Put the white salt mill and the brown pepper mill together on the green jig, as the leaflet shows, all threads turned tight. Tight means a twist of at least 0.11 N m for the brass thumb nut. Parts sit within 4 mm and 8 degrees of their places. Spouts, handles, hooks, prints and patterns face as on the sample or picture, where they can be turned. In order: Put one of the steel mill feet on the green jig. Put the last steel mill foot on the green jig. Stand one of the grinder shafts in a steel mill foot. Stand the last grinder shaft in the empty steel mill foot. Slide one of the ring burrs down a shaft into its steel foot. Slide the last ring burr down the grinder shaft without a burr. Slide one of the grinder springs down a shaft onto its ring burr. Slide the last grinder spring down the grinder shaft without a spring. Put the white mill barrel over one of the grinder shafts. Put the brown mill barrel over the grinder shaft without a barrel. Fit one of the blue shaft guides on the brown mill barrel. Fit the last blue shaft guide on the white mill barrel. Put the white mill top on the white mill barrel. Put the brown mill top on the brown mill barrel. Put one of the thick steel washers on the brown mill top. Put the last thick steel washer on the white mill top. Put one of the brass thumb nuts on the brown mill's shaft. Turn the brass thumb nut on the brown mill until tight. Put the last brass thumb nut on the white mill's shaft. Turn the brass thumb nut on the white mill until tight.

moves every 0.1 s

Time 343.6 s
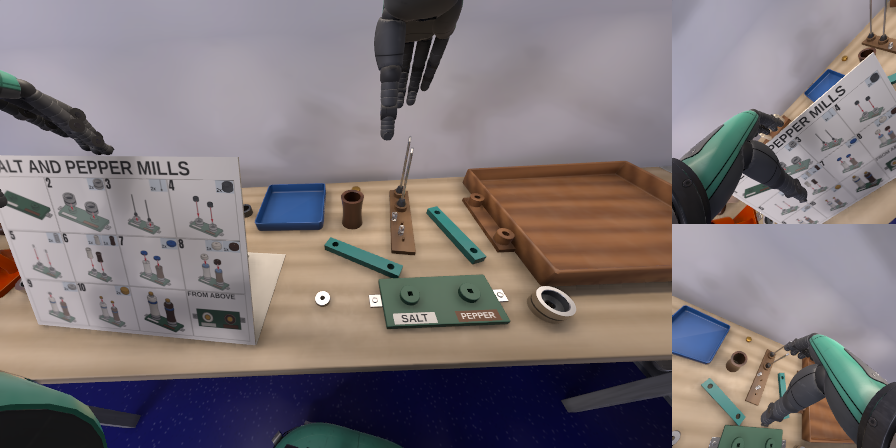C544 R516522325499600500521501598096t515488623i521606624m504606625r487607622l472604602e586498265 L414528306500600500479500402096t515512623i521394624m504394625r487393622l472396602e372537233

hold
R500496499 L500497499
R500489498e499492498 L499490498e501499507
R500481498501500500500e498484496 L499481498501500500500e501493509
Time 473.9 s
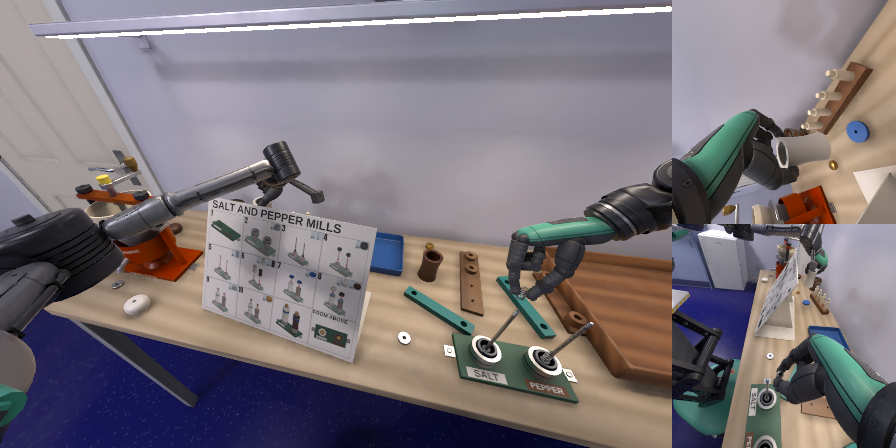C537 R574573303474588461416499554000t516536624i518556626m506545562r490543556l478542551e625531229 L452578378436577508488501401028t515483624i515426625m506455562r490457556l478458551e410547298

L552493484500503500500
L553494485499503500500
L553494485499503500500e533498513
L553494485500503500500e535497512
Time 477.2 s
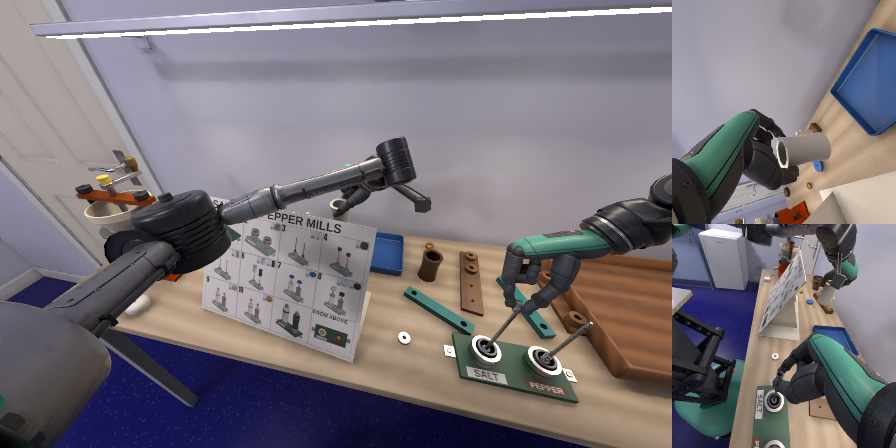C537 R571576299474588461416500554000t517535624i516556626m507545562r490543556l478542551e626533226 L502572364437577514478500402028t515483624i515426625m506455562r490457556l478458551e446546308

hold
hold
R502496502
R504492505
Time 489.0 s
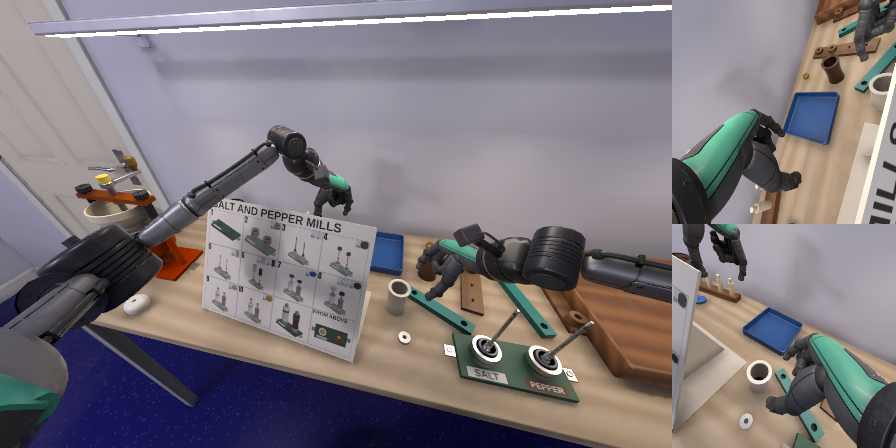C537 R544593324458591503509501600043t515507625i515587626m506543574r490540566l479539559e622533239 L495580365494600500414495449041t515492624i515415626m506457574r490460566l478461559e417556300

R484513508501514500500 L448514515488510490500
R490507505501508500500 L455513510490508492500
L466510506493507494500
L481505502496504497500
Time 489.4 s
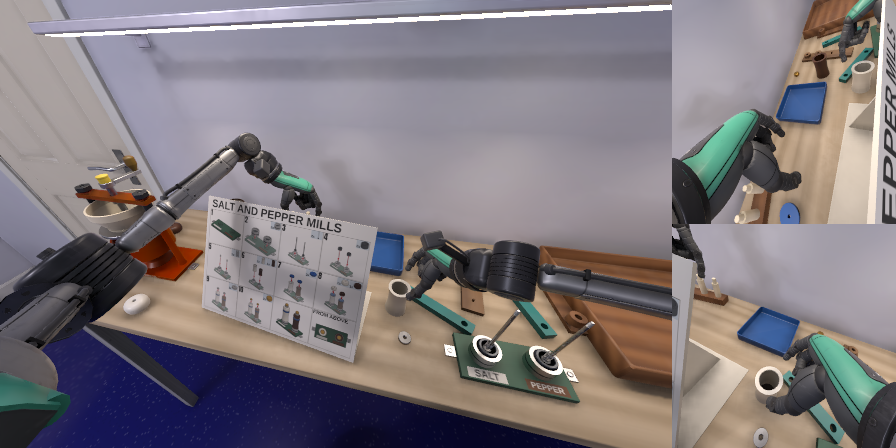C537 R539597326459591509522500598043t515507625i515587626m506543574r490540566l479539559e619536245 L478585369505599486408499460041t515492624i515415626m506457574r490460566l478461559e413557297

L494502500
hold
L501500500500500500500
hold
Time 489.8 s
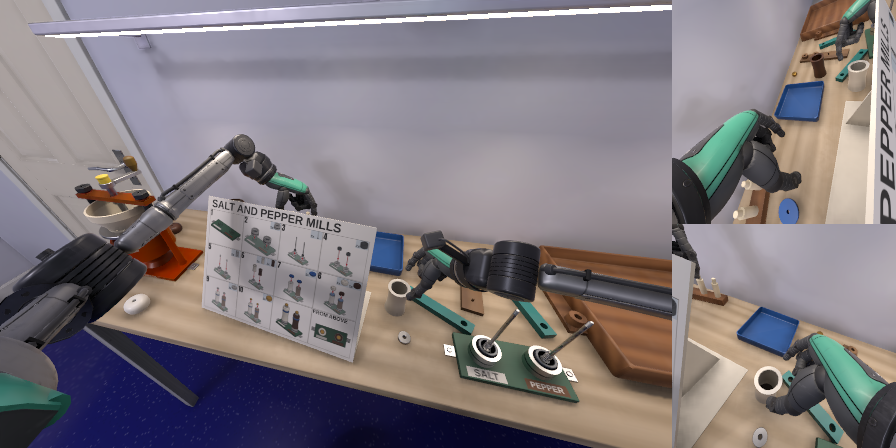C537 R539597326459591509522500598043t515507625i515587626m506543574r490540566l479539559e619536245 L475586370507599484408500462041t515492624i515415626m506457574r490460566l478461559e413557297

hold
R494505500
R489510500500501500500
R489513500
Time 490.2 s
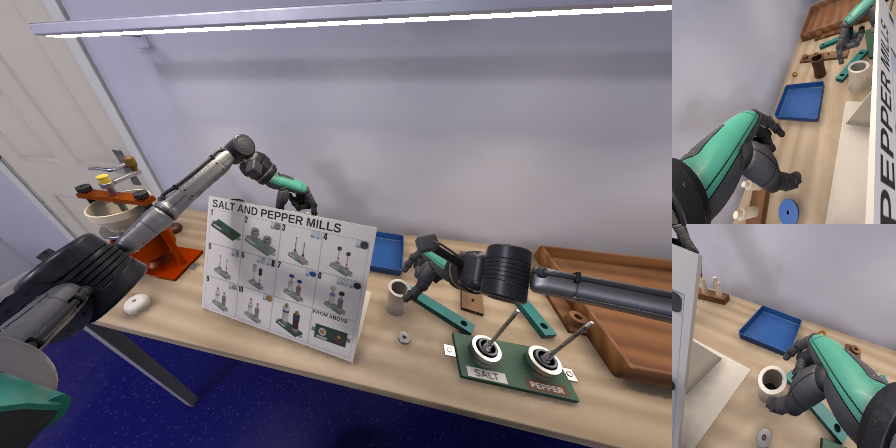C537 R537599327459591509522500597043t515507625i515587626m506543574r490540566l479539559e618537247 L475586370507599484408500462041t515492624i515415626m506457574r490460566l478461559e413557297

R492513500
R496512500
R499511499e497503503
R500507499e498500502
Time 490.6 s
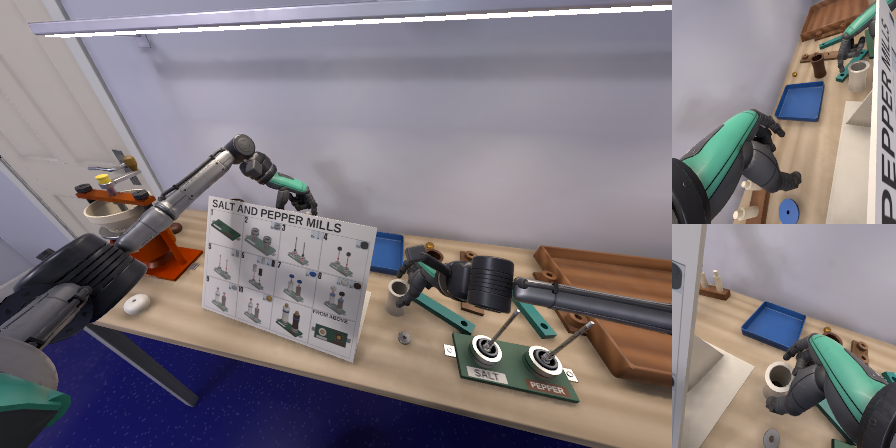C537 R535604327459591509523500597043t515507625i515587626m506543574r490540566l479539559e616540249 L475586370507598484408500462041t515492624i515415626m506457574r490460566l478461559e413558297

hold
hold
Rt500502500i500498500
Rt500505500i500496500
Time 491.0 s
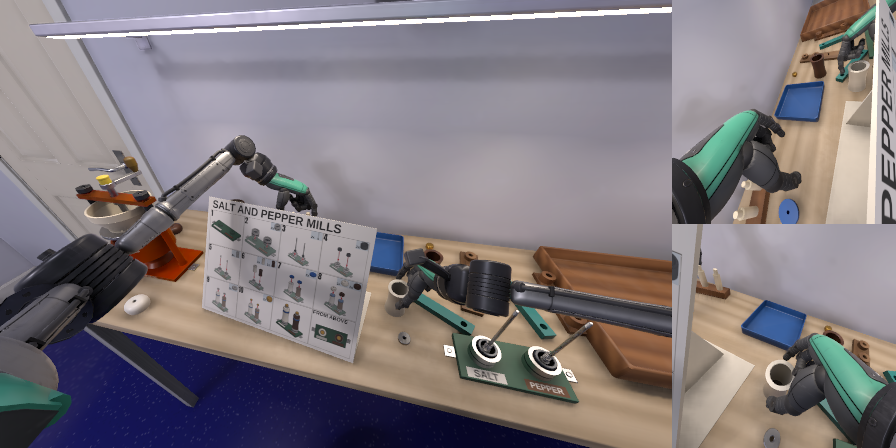C537 R535605327459591509523500597042t515508625i515586626m506543574r490540566l479539559e616540249 L475586370507598484408500462041t515492624i515415626m506457574r490460566l478461559e413558297

hold
Rt500504500i500496500
Rt500503500i500496500
Rt500503500i500496500
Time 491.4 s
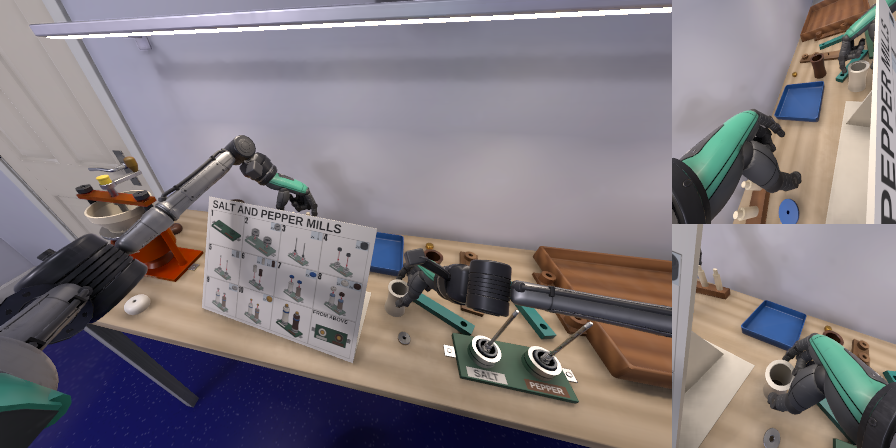C537 R535605327459591509523500597034t515513625i515580626m506543574r490540566l479539559e616540249 L475586370507599484408500462041t515492624i515415626m506457574r490460566l478461559e413558297

Rt500503500i500495500
Rt500503500i500495500
Rt500504500i499495500
Rt500504500i499494500
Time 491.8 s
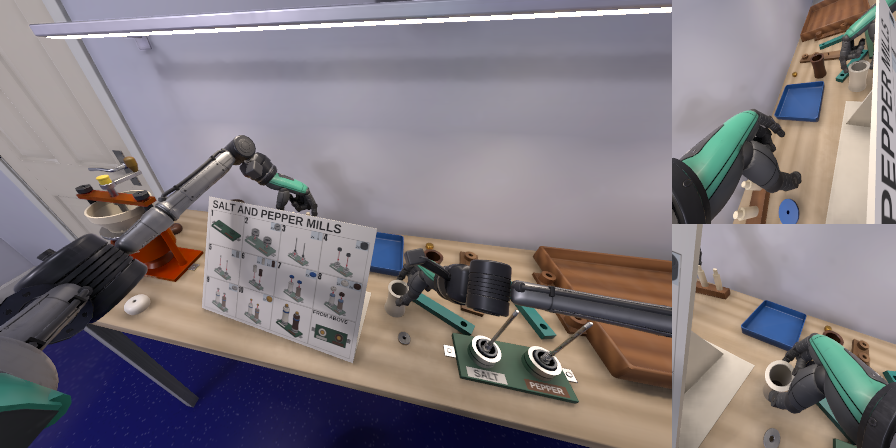C537 R535605327459591509523500597029t515516625i515576626m506543574r490540566l479539559e616540249 L475586370507599484408500462041t515492624i515415626m506457574r490460566l478461559e413558297

Rt500502499i500496499
Rt500508499i501491498m501500499r500500498l500500499
Rt501515498i502486497m501500497r500500497l501500497
Rt501517497i502485497
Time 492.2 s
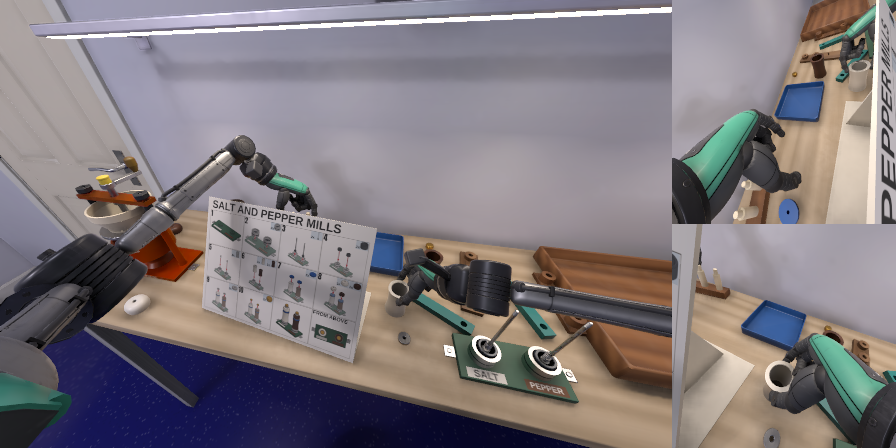C537 R535605327459591509523500597027t515517624i515574625m507543572r490540564l479539558e616540249 L475586370507598484408500462041t515492624i515415626m506457574r490460566l478461559e413558297

R500499500t501517497i502484497m500500497r500500497l501501497
Rt501517497m500500497r500500497
Rm500500497r500500497l500500498
Rm500500497r500500497l500500498
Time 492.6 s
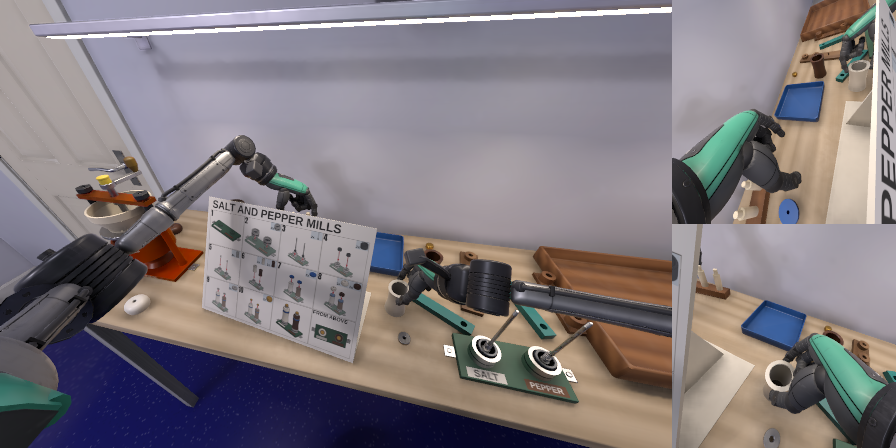C537 R535605327459591509523500597027t515517624i515574625m507543568r490540560l479540555e616540249 L475586370507599484408500462041t515492624i515415626m506457574r490460566l478461559e413558297

hold
R501498500500499500500m500500497r500501497l500501498
R503488499500497500500
R508477497500495500500
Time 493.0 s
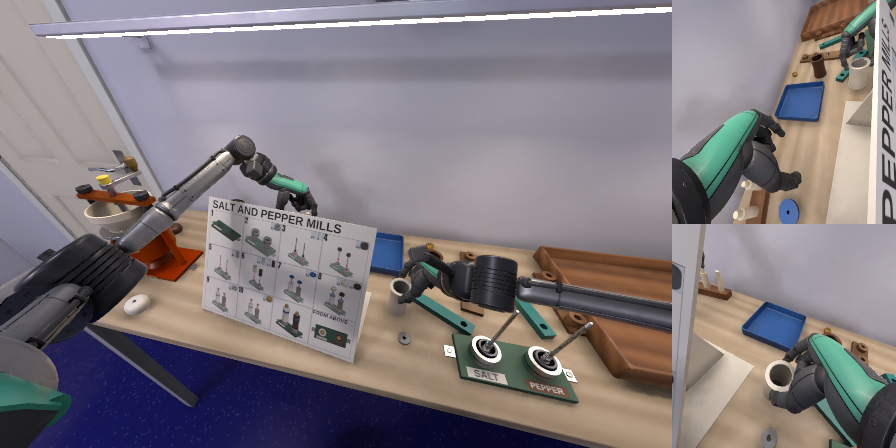C537 R536602326459591508520500598027t515517624i515574625m507543565r491541557l479541553e617539248 L475586370507598484408500462041t515492624i515415626m506457574r490460566l478461559e413558297

R516470493500490500500m500501498r499501499l500501498
R524470490499485499500
R527472489499482500500
R527475490500481500500m500501499r500501499
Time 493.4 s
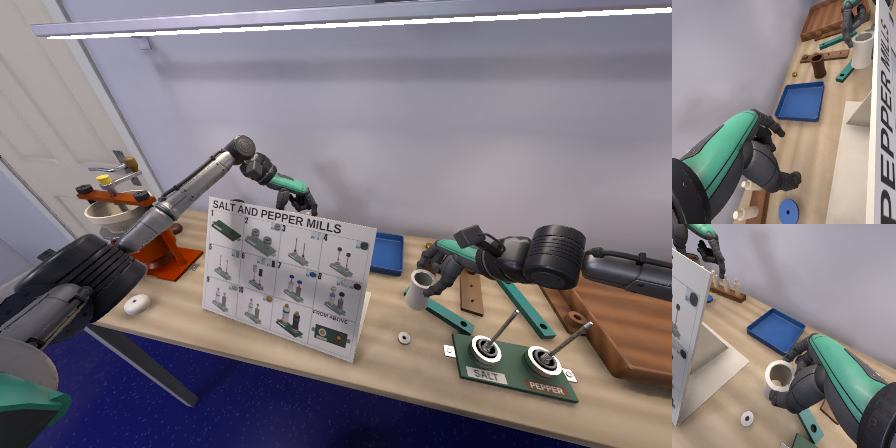C537 R544591323458591500502501600027t515517624i515574625m507544563r490542557l478542551e622532237 L475586370507598484408500462041t515492624i515415626m506457574r490460566l478461559e413558297

R527476490500481500500
R527476490499482500500
R527476489499482500500
R526477489499481500500
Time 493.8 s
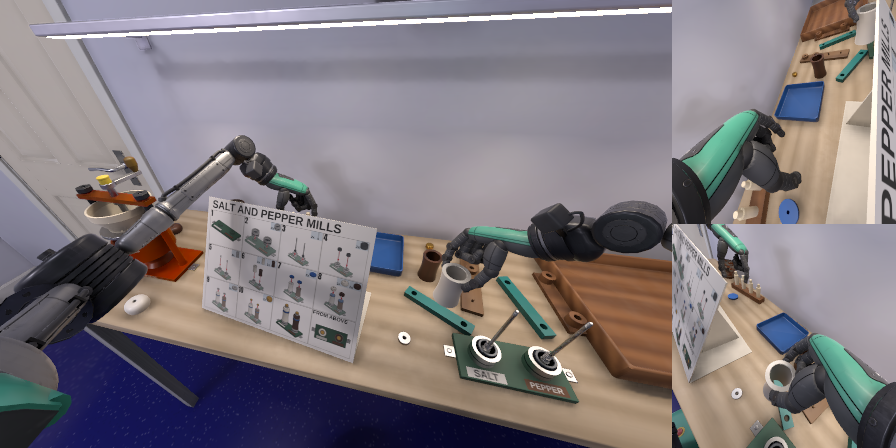C537 R557580317460591488472500596028t515517624i515574625m507545563r490542556l478542551e625531227 L475586370507598484408500462041t515492624i515415626m506457574r490460566l478461559e413558297

R526477489500481501500
R526477489500481501500
R526477489499481500500
R526477489499481500500
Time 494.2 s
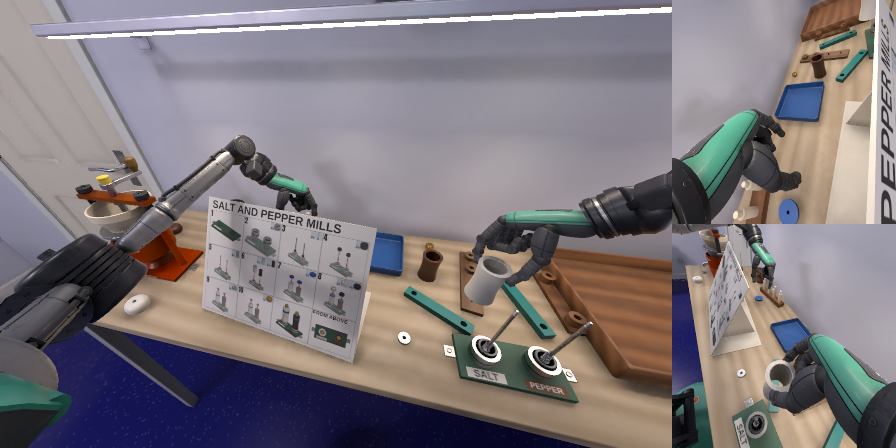C537 R568570312464591478447500585028t515517624i515574625m507545563r490542556l478542551e626531224 L475586370507598484408500462041t515492624i515415626m506457574r490460566l478461559e413558297

R525477489499481500500
R524478489499482500500e499494506
R520481491499485500500e499492506
R515487494499489499500
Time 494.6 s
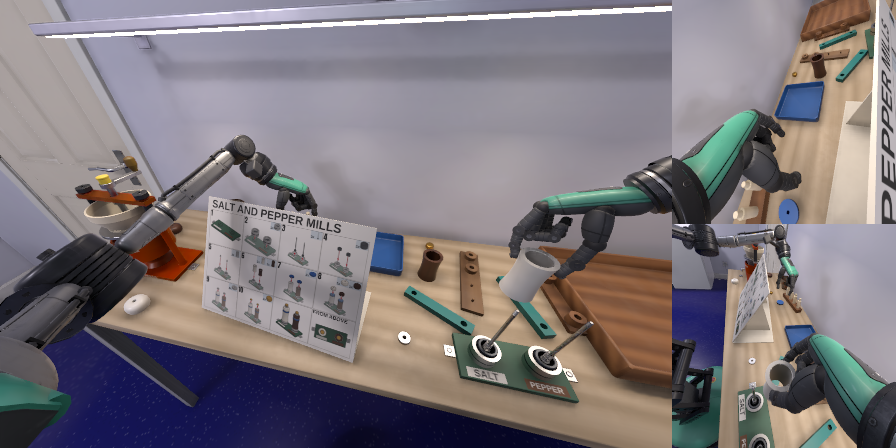C537 R578561308470591470429499570028t515517624i515574625m507545563r490542556l478542551e626528225 L475586370507598484408500462041t515492624i515415626m506457574r490460566l478461559e413557297

R508493497
R502497499500498500500
hold
hold
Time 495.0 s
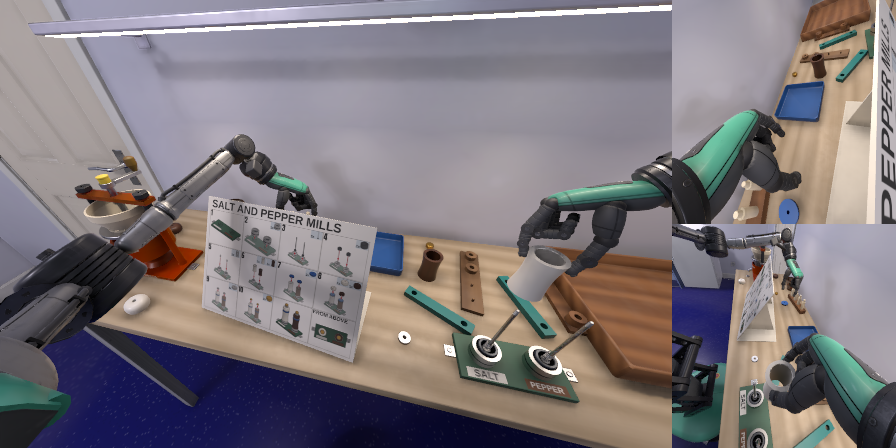C537 R579560307471591469426500567028t515517624i515574625m507545563r490542556l478542551e625528226 L475586370507599484408500462041t515492624i515415626m506457574r490460566l478461559e413557297

hold
R493502492
R486503483
R482503478
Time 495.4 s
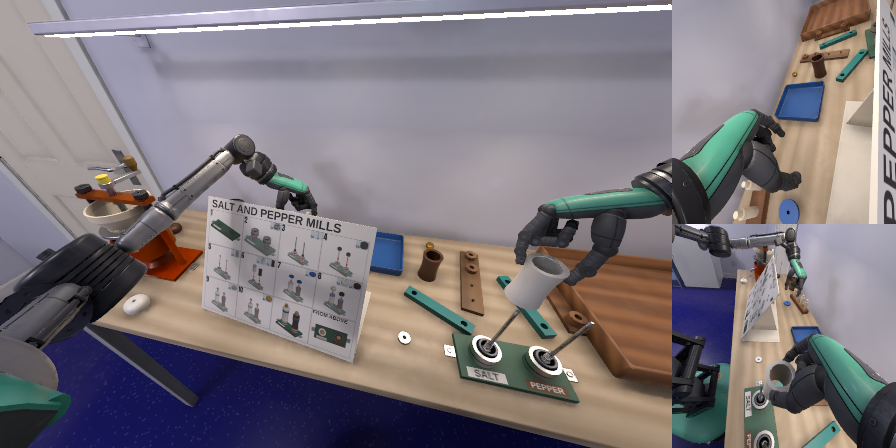C537 R576560304472591469426500568028t515517624i515574625m507545563r490542556l478542551e626528223 L475586370507598484408500462041t515492624i515415626m506457574r490460566l478461559e413557297

R483504479
R489514487
R495524495
R499533499
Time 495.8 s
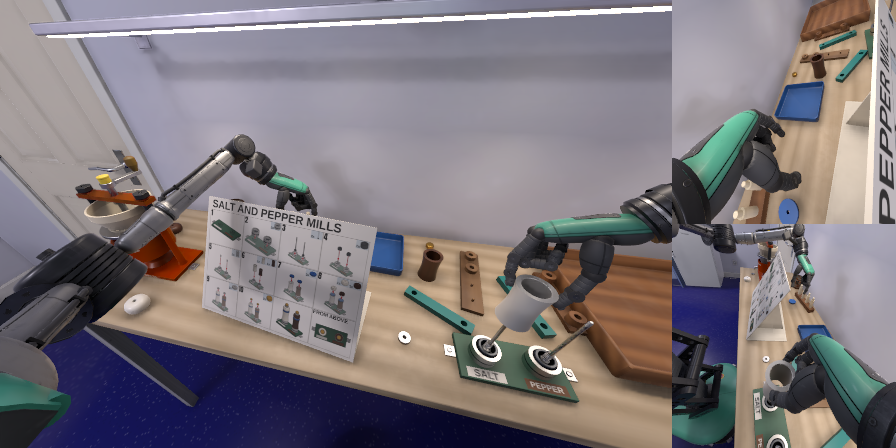C537 R572566298472591469426500568028t515517624i515574625m507545563r490542556l478542551e627531219 L475586370507599484408500462041t515492624i515415626m506457574r490460566l478461559e413558297

R500538499
R500542499
R500544499
R500539499
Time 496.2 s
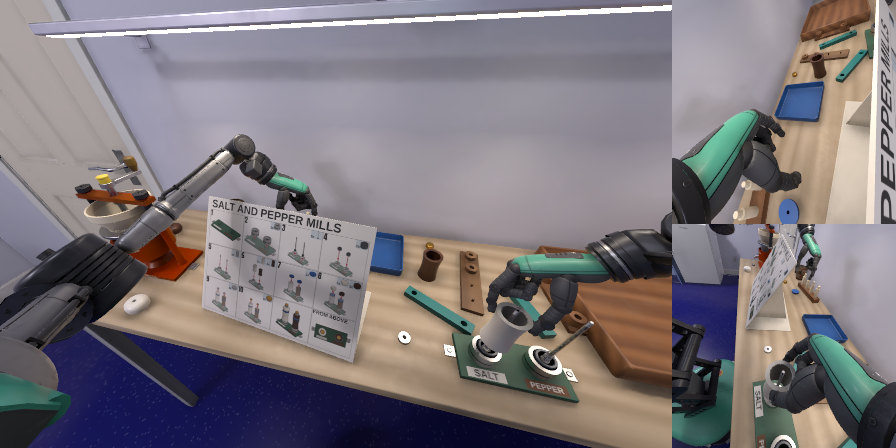C537 R572586298471591469426500568028t515517624i515574625m507545563r490542556l478542551e627534218 L475586370507599484408500462041t515492624i515415626m506457574r490460566l478461559e413557297

R501530499e500501502
R500516500e500498501
R500504500e500499500
Re500501500
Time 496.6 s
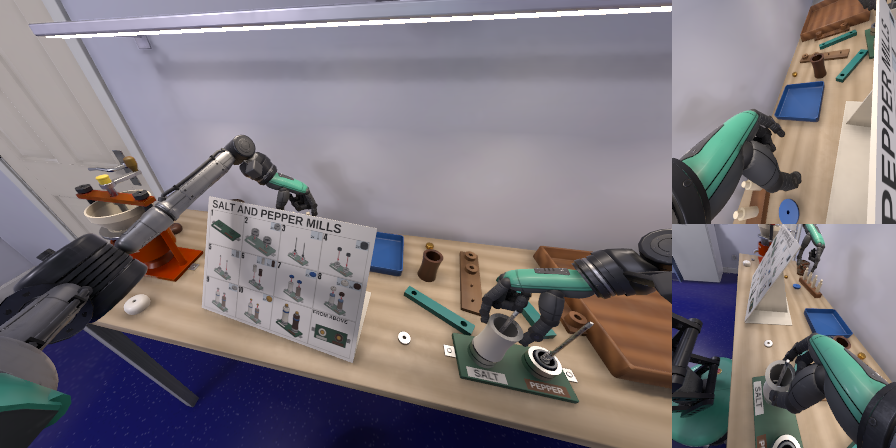C537 R572593298471591469426500568028t515517624i515574625m507545563r490542556l478542551e627535219 L475586370507599484408500462041t515492624i515415626m506457574r490460566l478461559e413558297

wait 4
R500500500
hold
R500501500
hold
